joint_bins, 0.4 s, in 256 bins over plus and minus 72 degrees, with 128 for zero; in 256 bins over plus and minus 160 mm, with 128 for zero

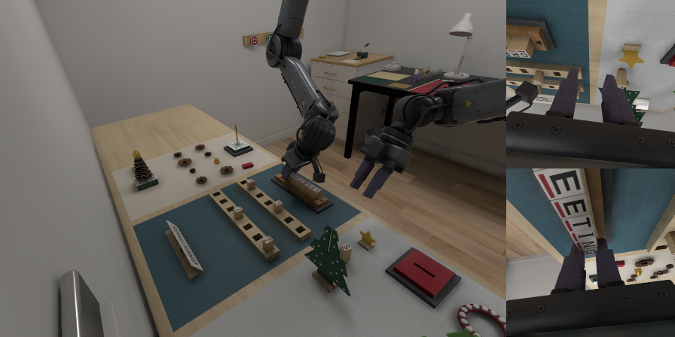R joints 12 14 -83 79 38 -103 129, 240 -128 47, -1 -56 -83, 100 0 0, 19. L joints 17 36 -114 108 70 -55 37, 210 114 108, 57 -8 -82, 15 99 0, 33. Torso joints 787. Base. Camera 697 416 505, -44 -73 -52, -83 55 -7

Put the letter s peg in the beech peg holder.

128 128 128 128 128 128 128 89 128 128 128 128 128 128 128 89 128 128 128 128
